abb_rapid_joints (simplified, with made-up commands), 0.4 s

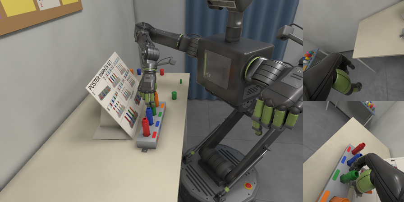R joints 113 49 -107 128 82 -50 36, 391 -78 104, -1 0 -100, 65 76 -1, 20, tips 13 30 123, 24 65 125, 6 65 125, -9 41 57, -21 41 52. L joints 131 88 -80 108 98 -102 17, 340 431 301, 0 0 -100, -100 9 0, 27, tips 15 -17 125, 15 -75 125, 6 -44 74, -10 -41 66, -21 -39 59. Torso joints 279. Base. Camera 700 627 599, -34 -78 -53, -89 44 -8
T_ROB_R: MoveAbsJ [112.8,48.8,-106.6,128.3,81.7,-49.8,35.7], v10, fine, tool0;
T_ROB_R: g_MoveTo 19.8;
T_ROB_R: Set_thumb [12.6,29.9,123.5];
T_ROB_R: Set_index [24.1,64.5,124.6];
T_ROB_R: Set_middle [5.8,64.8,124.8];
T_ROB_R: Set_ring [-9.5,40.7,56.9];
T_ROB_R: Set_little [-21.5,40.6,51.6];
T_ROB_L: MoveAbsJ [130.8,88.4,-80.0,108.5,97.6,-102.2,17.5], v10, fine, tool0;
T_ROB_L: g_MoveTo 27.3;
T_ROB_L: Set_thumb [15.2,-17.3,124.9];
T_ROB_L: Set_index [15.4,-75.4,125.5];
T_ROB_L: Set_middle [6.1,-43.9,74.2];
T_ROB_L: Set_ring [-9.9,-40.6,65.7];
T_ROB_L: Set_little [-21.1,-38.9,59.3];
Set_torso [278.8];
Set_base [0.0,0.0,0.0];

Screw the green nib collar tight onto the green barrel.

T_ROB_R: MoveAbsJ [108.6,39.2,-99.3,134.2,64.6,-78.7,88.3], v100, fine, tool0;
T_ROB_R: g_MoveTo 4.8;
T_ROB_R: Set_thumb [19.2,46.9,118.5];
T_ROB_R: Set_index [22.6,57.0,122.7];
T_ROB_R: Set_middle [5.5,55.4,121.5];
T_ROB_R: Set_ring [-10.5,42.2,56.0];
T_ROB_R: Set_little [-21.4,41.5,50.9];
T_ROB_L: Set_thumb [15.3,-17.4,124.9];
T_ROB_L: Set_index [15.3,-76.0,125.4];
T_ROB_L: Set_middle [6.0,-44.0,74.4];
T_ROB_L: Set_ring [-10.1,-40.6,65.4];
T_ROB_L: Set_little [-20.8,-38.8,59.4];
Set_base [0.0,0.2,0.0];
